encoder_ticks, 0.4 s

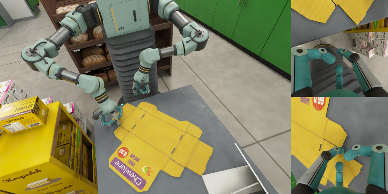R joints 80 48 -108 105 -144 52 38, 564 -208 14, 47 22 -85, -77 -36 -52, 13, tips 0 6 144, 16 10 109, -16 9 109. L joints 70 20 -101 119 -150 70 14, 376 -64 8, 14 -45 -88, 25 -85 47, 9, tips 0 0 147, 16 -10 108, -16 -10 109. Torso joints 362. Base. Camera 1012 -132 640, -67 13 -73, 29 95 -10
2960,2589,816,3240,412,2635,2475,13,0,6,144,16,10,109,-16,9,109,2846,2281,895,3401,337,2849,2209,9,0,0,147,16,-10,108,-16,-10,109,362,0,0,2048

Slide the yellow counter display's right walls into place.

2953,2557,814,3215,404,2626,2493,18,0,-13,152,17,10,109,-17,9,109,2845,2282,895,3403,336,2849,2209,10,0,0,147,16,-9,109,-16,-10,109,362,0,0,2048
